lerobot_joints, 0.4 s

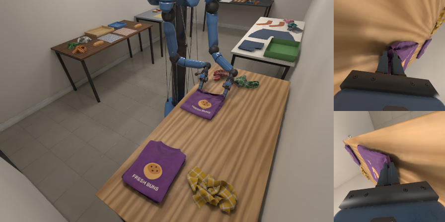R joints -57 1 81 -45 -100 27, 371 -51 840, 45 -60 -67, -29 61 -74, 5. L joints -1 11 68 48 -60 -164, 575 61 839, 37 -65 -67, 36 -56 75, 14. Torso joints 767. Base. Camera 1422 -906 1798, -66 31 -68, 46 89 -4
{"right_j1.pos": -57.3, "right_j2.pos": 1.2, "right_j3.pos": 80.8, "right_j4.pos": -45.2, "right_j5.pos": -99.6, "right_j6.pos": 27.5, "right_grip.pos": 5, "left_j1.pos": -1.5, "left_j2.pos": 11.4, "left_j3.pos": 67.9, "left_j4.pos": 47.6, "left_j5.pos": -59.9, "left_j6.pos": -164.4, "left_grip.pos": 15, "t1.pos": 766.9, "forward.pos": 0.0, "left.pos": 0.0, "turn_left.pos": 0.0}

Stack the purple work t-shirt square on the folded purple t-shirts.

{"right_j1.pos": -57.2, "right_j2.pos": 1.2, "right_j3.pos": 80.7, "right_j4.pos": -45.2, "right_j5.pos": -99.5, "right_j6.pos": 27.5, "right_grip.pos": 21, "left_j1.pos": -1.4, "left_j2.pos": 11.5, "left_j3.pos": 67.8, "left_j4.pos": 47.6, "left_j5.pos": -59.9, "left_j6.pos": -164.4, "left_grip.pos": 22, "t1.pos": 766.9, "forward.pos": 0.0, "left.pos": 0.0, "turn_left.pos": 0.0}
